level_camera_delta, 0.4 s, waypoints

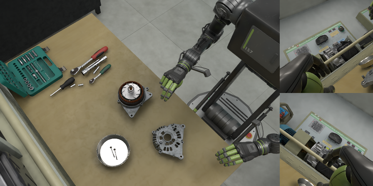R 105 1011 525, -49 57 -66, -33 -82 -47, 45, tips 15 17 124, 24 77 125, 7 77 125, -10 41 66, -21 39 60. L 320 1077 289, -80 57 -22, 55 82 15, 29, tips 15 -25 124, 20 -69 125, 4 -69 125, -12 -70 121, -27 -72 110. Camera 1968, -1 88 47, 100 1 0

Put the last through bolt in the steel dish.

done
